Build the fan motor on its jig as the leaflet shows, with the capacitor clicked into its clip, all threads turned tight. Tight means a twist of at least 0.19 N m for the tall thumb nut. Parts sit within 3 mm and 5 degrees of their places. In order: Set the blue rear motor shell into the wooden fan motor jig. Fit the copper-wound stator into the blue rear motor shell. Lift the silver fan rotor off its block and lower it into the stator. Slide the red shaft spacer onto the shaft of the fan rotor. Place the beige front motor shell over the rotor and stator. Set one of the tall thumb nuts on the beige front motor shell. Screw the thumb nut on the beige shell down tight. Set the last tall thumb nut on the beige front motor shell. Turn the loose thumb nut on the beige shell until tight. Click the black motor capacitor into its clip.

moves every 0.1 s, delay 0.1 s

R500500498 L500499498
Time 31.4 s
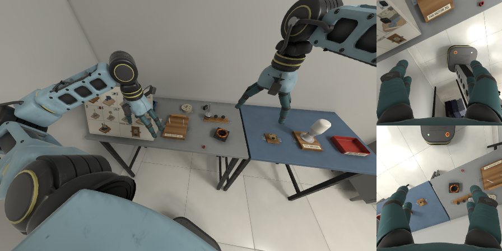C548 R553568325500600500416500554112t519434631i519566631m481566631r481434631e575520252 L452593332500600500584500446112t519566631i519434631m481434631r481566631e388560297 E532548

L500498498
Re501497501 L500494498e500494501
Re503493501 L501488499e500488501
R501500498e504488502 L501483499e500482501
R501500498e504487502 L501481499e500480501
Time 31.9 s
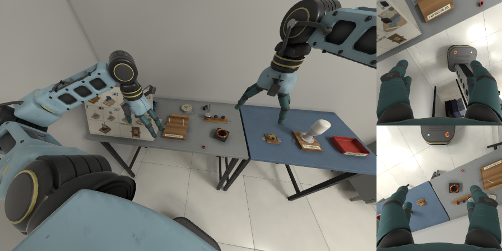C548 R553570325500600499416500554112t519434631i519566631m481566631r481434631e576520252 L452593332500600500584500446112t519566631i519434631m481434631r481566631e388559297 E532548

Re504488502 L500481498e500481500
L500485498e501485501
R500499498 Le500491500
hold
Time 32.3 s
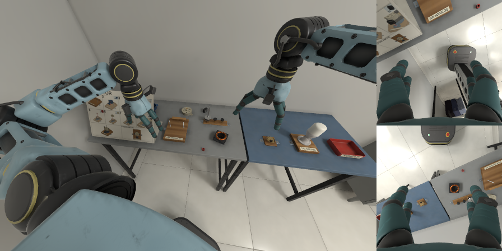C548 R553576325500600499416500554112t519434631i519566631m481566631r481434631e577522252 L452593332500600500584500446112t519566631i519434631m481434631r481566631e388560297 E532548

hold
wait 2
L501499499
L502499501502501499500
L505500506504502497500
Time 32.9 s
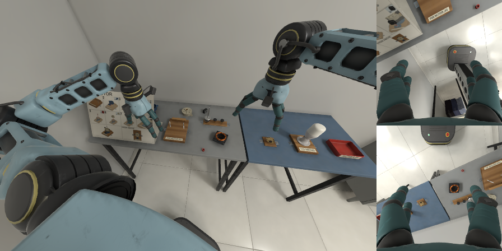C548 R553577325500600499416500554112t519434631i519566631m481566631r481434631e577522252 L452594332500600500584500446112t519566631i519434631m481434631r481566631e388560297 E532548

L509501512507504495500
L513502520510506492500
L518502528514508490500e500508500
L523501536519510487500e501511500
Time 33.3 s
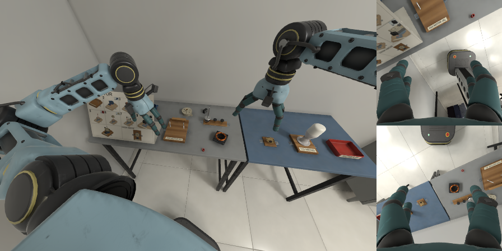C548 R553577325500600500416500554112t519434631i519566631m481566631r481434631e577522252 L456594338508599509581499441112t519566631i519434631m481434631r481566631e388561297 E532548

L527498543524513486500e501514500
L531493549529516485500e503514501
L534487554534520486500e504516502
L538479557540523487500e505517503
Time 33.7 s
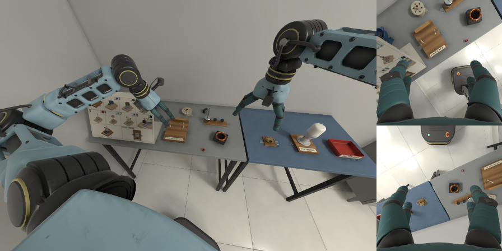C548 R553576325500600500416500554112t519434631i519566631m481566631r481434631e577522252 L465593352524592530572504431112t519566631i519434631m481434631r481566631e388563297 E532548

L542471558546526489500e507519505
L547461554552529492500e509521507
L552451547558531495500e511522509
L557442535564533498500e514522511
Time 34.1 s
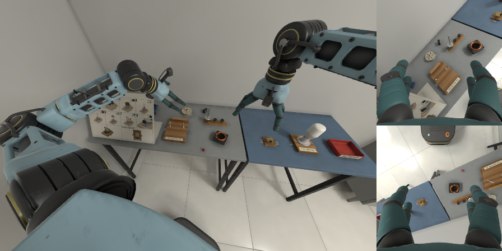C548 R553576325500600500416500554112t519434631i519566631m481566631r481434631e577522252 L481582374550560563549540423112t519566631i519434631m481434631r481566631e391570300 E532548

L563434520570534501500e517522514
L566430503577534503500
L562432492581531504500
L554445483581528505500
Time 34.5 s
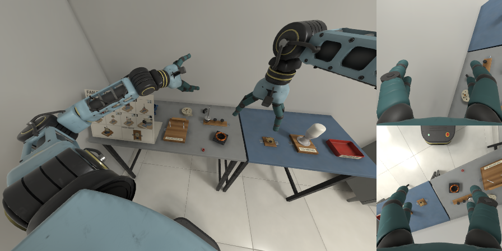C548 R553577325500600500416500554112t519434631i519566631m481566631r481434631e577522252 L502559379574506567524590465112t519566631i519434631m481434631r481566631e397576305 E532548

L547468476579527508500e524517517
L545499466576529513500e525514518
L546536454572534522500e526511518
L544573444567540531500e528509519
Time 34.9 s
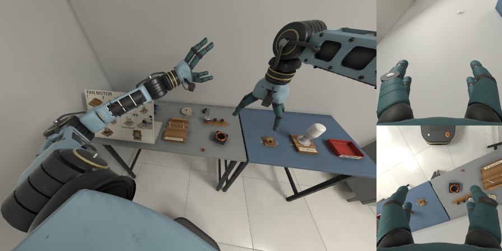C548 R553576325500600500416500554112t519434631i519566631m481566631r481434631e577522252 L517553369592473529513590542112t519566631i519434631m481434631r481566631e405581310 E532548

L535605439562545540500e530504521
L521619439556550547500e532496525
L506601448546548548500e531485527
L495566462537540544500e528473528
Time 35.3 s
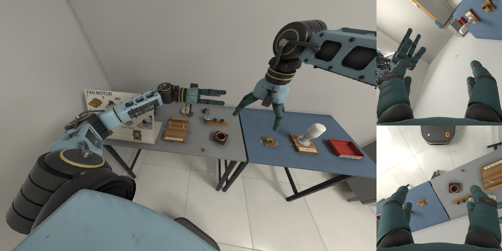C548 R553576325500600500416500554112t519434631i519566631m481566631r481434631e577522252 L527587349595516473515552584112t519566631i519434631m481434631r481566631e414581317 E532548

L487533478530531539500e523463526
L481515490526524535500e518458522
L475506501524518533500e515457518
L469502510523514532500e513458514
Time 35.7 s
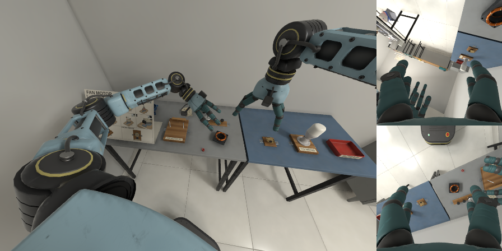C548 R553576325500600499416500554112t519434631i519566631m481566631r481434631e577522252 L521598344567562459526532591112t519566631i519434631m481434631r481566631e420569324 E532548

L464497517522510531500e510460510
L461493522521506530500e507461507
L459489525520503529500e506464503
L458485526518500527500e505466502
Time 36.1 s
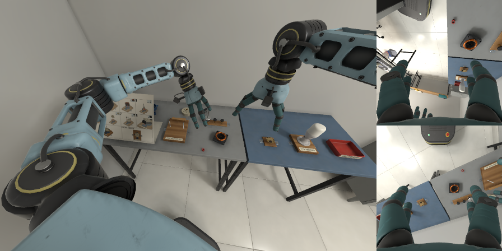C548 R553577325500600499416500554112t519434631i519566631m481566631r481434631e577522252 L508597351539588472526518595112t519566631i519434631m481434631r481566631e421556326 E532548

L459483525516499525500e502468499
L460481524515497522500e501471498
L464480521513496519500e500475497
L468481518511496516500e500480497
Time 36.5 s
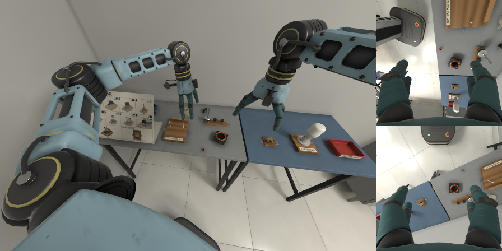C548 R553576325500600499416500554112t519434631i519566631m481566631r481434631e577522252 L494592360515598489520508598112t519566631i519434631m481434631r481566631e421546325 E532548

L473483514509496514500e501484498
L478486510507497511500e502488499
L484489507505498508500e501492499
L490493503503498505500e501494499
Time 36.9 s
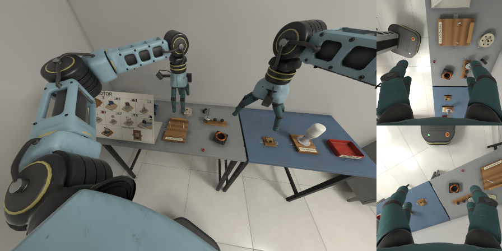C548 R553577325500600499416500554112t519434631i519566631m481566631r481434631e577522252 L486587364502600498515501599112t519566631i519434631m481434631r481566631e420542325 E532548

L496496501502499503500
hold
hold
L500499498
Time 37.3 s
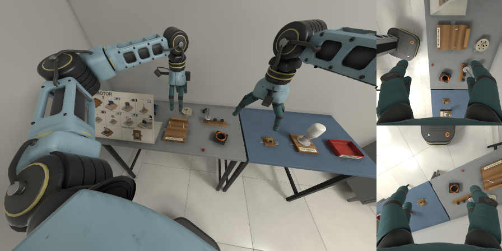C548 R553576325500600499416500554112t519434631i519566631m481566631r481434631e577522252 L485586365500600500515500599112t519566631i519434631m481434631r481566631e420541324 E532548

L500499498
hold
L500498496
hold
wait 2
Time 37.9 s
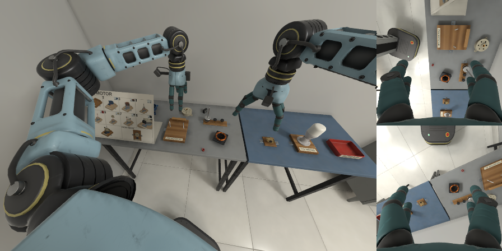C548 R553576325500600499416500554112t519434631i519566631m481566631r481434631e577522252 L485586364500600500515500599112t519566631i519434631m481434631r481566631e420541324 E532548

hold
R503505492500497500500t500506500i500494500m500494500r500506500
R506511485500493500500t500512500i500488500m500488500r500512500
R511520474500486500500t500512500
R515526465500481500500t500504501i500492502m500492502r500508502
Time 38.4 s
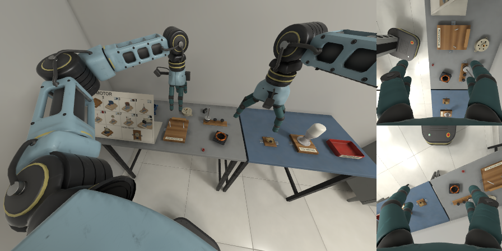C548 R554579323500600500414500550100t519442632i519559632m481559632r481441632e581522249 L485586364500600500515500599112t519566631i519434631m481434631r481566631e420541324 E532548

R518532458500477500500t500520502i500469501m500469501r500531501
R519534455500476500500t500506500i500491501m500491501r500509501
R519535455500476500500t500523499i500466497m500466497r500534497
R518535455499476500500t500491498i500513497m500513497r500486497
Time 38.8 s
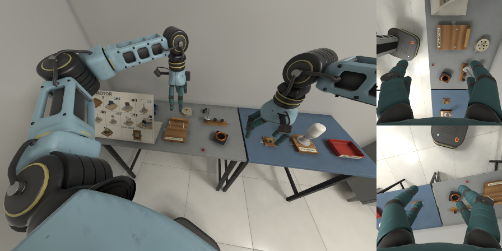C548 R559589310500600500404500527068t519456633i519540634m481540634r481460634e593523240 L485586365500600500515500599112t519566631i519434631m481434631r481566631e420541324 E532548

R518535455499475500500i500515498m500515498r500485498
R519536455499475500500
R519535455500475500500
R519535455500476500500
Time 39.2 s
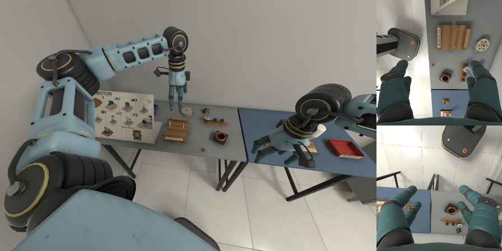C548 R565599298500600500400500503084t519449632i519548632m481548632r481451632e601527232 L484586365500600500515500599112t519566631i519434631m481434631r481566631e420541324 E532548

R518535455499476500500e521514468
R518536455499476500500e518515468
R518536456499475500500
R518535456500476500500e516523465
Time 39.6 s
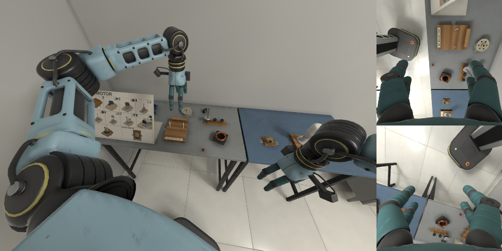C548 R571611284500600501403500475089t519447631i519552631m481552631r481448631e608532221 L484586365500600500515500599112t519566631i519434631m481434631r481566631e420541324 E532548

R515531461500478500500e516528465
R513525466500482500500e512528469
R509518476499487500500e509524477
R506511484499492500500e505517485
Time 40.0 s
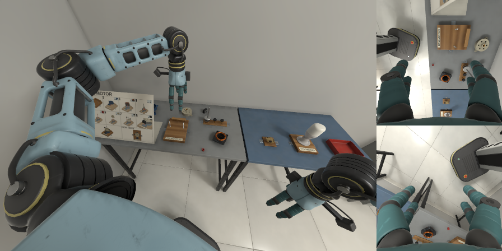C548 R576623270500600501414500449089t519447631i519553631m481553631r481447631e614542207 L484586365500600500515500599112t519566631i519434631m481434631r481566631e420541325 E532548

R503506492e503510492
hold
hold
hold
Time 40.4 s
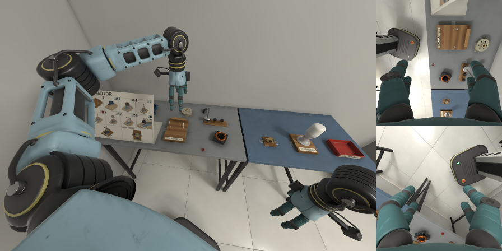C548 R578625267500600500416500445089t519447631i519553631m481553631r481447631e615544205 L485586365500600500515500599112t519566631i519434631m481434631r481566631e420541325 E532548

hold
hold
hold
R499499498
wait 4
B504502504
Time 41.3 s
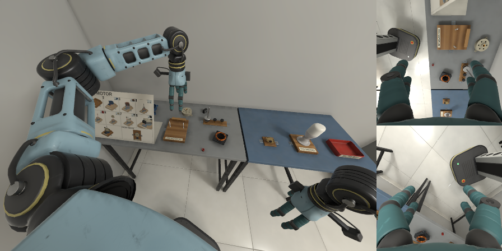C548 R578625267500600500416500445089t519447631i519553631m481553631r481447631e615544205 L485586365500600500515500599112t519566631i519434631m481434631r481566631e420541325 E532548

B512505510
B521509518
R500501503500500500500 B529513525
B537516531
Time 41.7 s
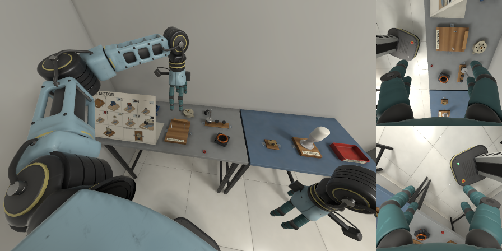C548 R578625268500600500416500445089t519447631i519553631m481553631r481447631e615545210 L485586366500600500515500599112t519566631i519434631m481434631r481566631e420541328 E532548

R499500502 B543519537
B548522542
B551524545
B554525547
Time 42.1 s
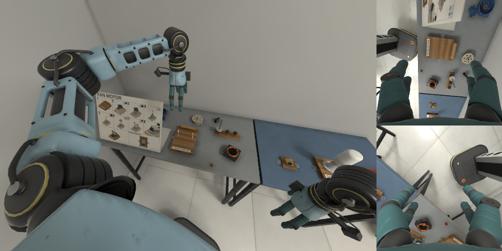C548 R578625267499600500416500445089t519447631i519553631m481553631r481447631e615544210 L485586365500600500515500599112t519566631i519434631m481434631r481566631e418541327 E532548

B556526548
B556526549
B554525547
B551524545
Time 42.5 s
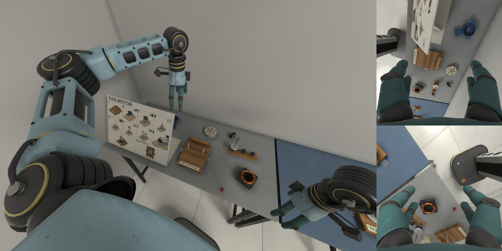C548 R578625267500600500416500445089t519447631i519553631m481553631r481447631e614544205 L484586365500600500515500599112t519566631i519434631m481434631r481566631e420541325 E532548

B547522541
B542519537
B535516531
B528512524
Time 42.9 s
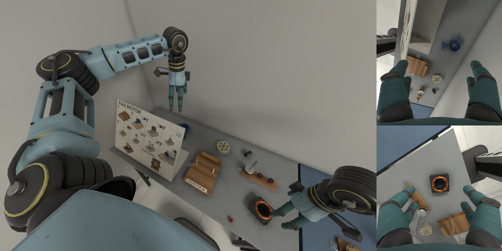C548 R577625266500600500416500445089t519447631i519553631m481553631r481447631e615544203 L484586364500600500515500599112t519566631i519434631m481434631r481566631e420541323 E532548

B520508517
B511505509
hold
hold
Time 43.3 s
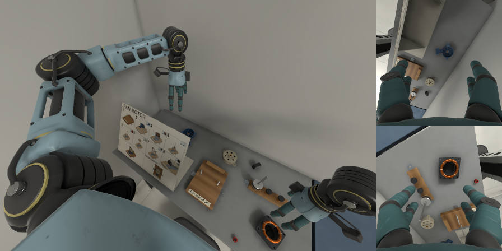C548 R577625266500600500416500445089t519447631i519553631m481553631r481447631e614544203 L484586364500600500515500599112t519566631i519434631m481434631r481566631e419541323 E532548

hold
hold
hold
hold
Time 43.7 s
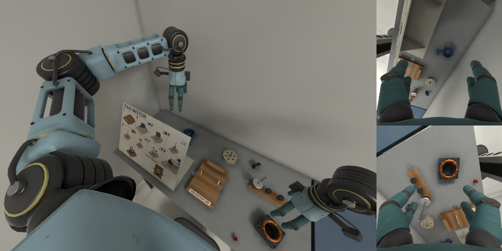C548 R578625267500600500416500445089t519447631i519553631m481553631r481447631e615544205 L485586365500600500515500599112t519566631i519434631m481434631r481566631e420541325 E532548

hold
hold
E499500
E484504
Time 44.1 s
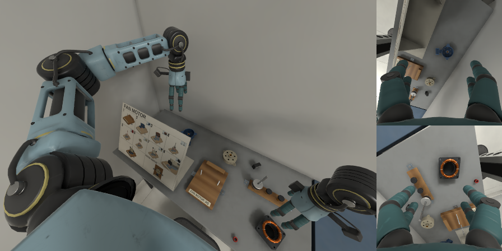C548 R578625267500600500416500445089t519447631i519553631m481553631r481447631e615544204 L484586365500600500515500599112t519566631i519434631m481434631r481566631e420541325 E532548

E456511
E421519
E393526
E380529
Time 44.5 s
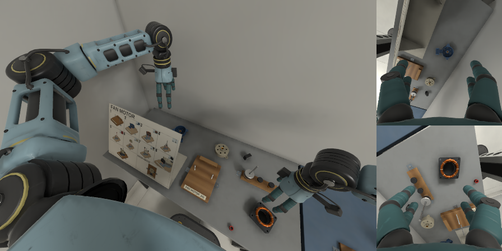C551 R568624283500600500429500430089t519447631i519553631m481553631r481447631e617543229 L458585361500600500495500600112t519566631i519434631m481434631r481566631e403540308 E521550

E387527
E411521
hold
hold
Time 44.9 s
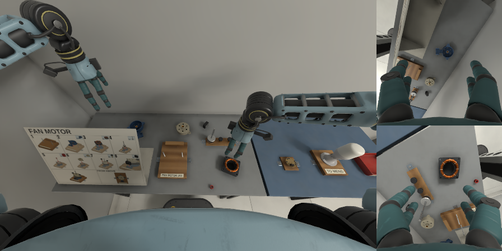C557 R537622311500600500467500406089t519447631i519553631m481553631r481447631e604541284 L404583332500600500452500588112t519566631i519434631m481434631r481566631e377538261 E495556

hold
hold
hold
hold
hold
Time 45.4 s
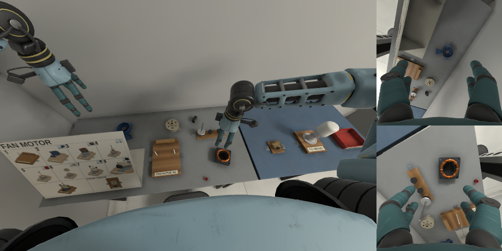C558 R533621313500600500472500404089t519447631i519553631m481553631r481447631e601541290 L399583328500600500447500585112t519566631i519434631m481434631r481566631e375538255 E492557

L500512502t500492500i500508500m500508500r500492500
L500525506t500488500i500512500m500512500r500488500
L500543511t500488500i500512500m500512500r500488500
L500554515t500489500i500511500m500511500r500489500
L500562517t500489500i500511500m500511500r500489500
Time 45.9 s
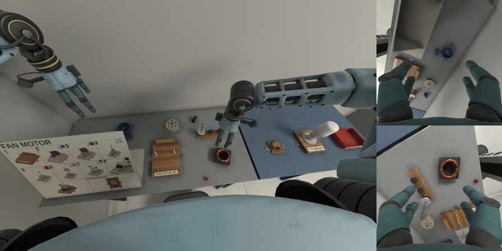C557 R533621313500600500472500404089t519447631i519553631m481553631r481447631e601541290 L398592330500600499447501585093t519554631i519445631m481445631r481555631e376541258 E492557

L501564517t500495501i500507501m500507501r500493501
L501565517t500481499i500530498m500530498r500470498
L500565517t500498500i500504500m500504500r500497500
L500565517t500483498i500524497m500524497r500476497e516521523
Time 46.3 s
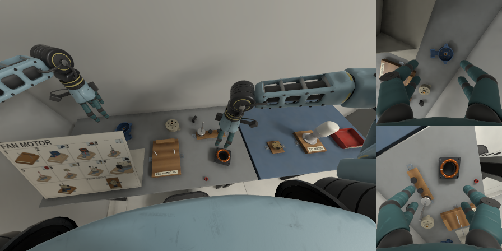C558 R533621313500600500472500404089t519447631i519553631m481553631r481447631e601541290 L398610335500600499447501585072t519545632i519456632m481456632r481544632e378546262 E492557

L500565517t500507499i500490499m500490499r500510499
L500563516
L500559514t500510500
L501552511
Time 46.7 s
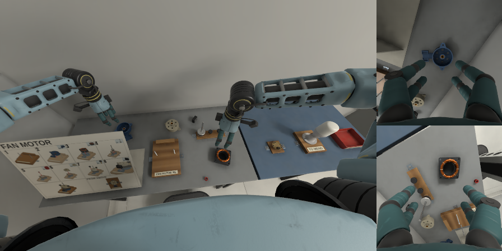C558 R533622313500600500472500404089t519447631i519553631m481553631r481447631e601541290 L398634342500600499447501585066t519542631i519460631m481460631r481540631e385556272 E492557

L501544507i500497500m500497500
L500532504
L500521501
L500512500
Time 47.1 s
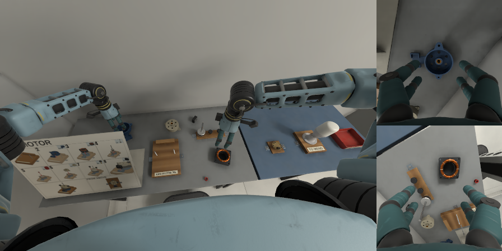C558 R533622313500600500472500404089t519447631i519553631m481553631r481447631e601541289 L398648344500600499447501585073t519545631i519456631m481456631r481544631e389562275 E492557

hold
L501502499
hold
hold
